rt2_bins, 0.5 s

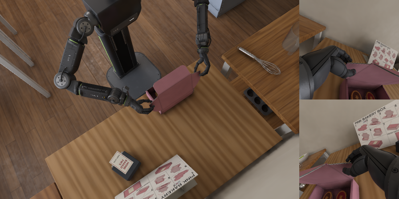R 586 -174 971, 30 88 -37, 95 -32 1, 17, tips 13 24 105, 18 56 105, 4 53 106, -11 56 102, -23 57 92. L 607 148 969, 18 -91 -37, -98 -19 0, 22, tips 13 -22 104, 18 -57 105, 4 -56 105, -11 -55 102, -23 -54 91. Base. Camera 978 -371 2122, -34 17 -93, 62 78 -9

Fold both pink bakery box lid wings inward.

0 128 128 128 128 128 128 253 128 133 128 128 122 128 128 123 128 128 122 128 128 120 128 127 128 128 128 129 129 226 128 123 128 128 131 128 128 133 128 128 125 128 128 133 128 128 128 128
